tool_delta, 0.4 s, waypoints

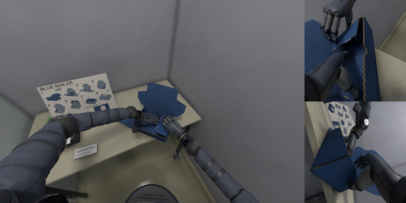R 106 630 395, -8 58 81, -75 -57 33, 62, tips 14 10 125, 21 88 125, 4 85 125, -13 84 121, -26 83 111. L -19 697 421, 0 98 18, -100 1 -9, 96, tips 15 26 115, 21 -119 115, 4 -120 116, -12 -120 113, -28 -117 93. Base. Camera 703, 0 73 69, 100 0 0

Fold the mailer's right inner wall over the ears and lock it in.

R504490507510500489438t504542489i499468495m500482497r500488500l499492498 L502500506500500500500t501498502i500499499m501500501r500499500l500500500 B501500500
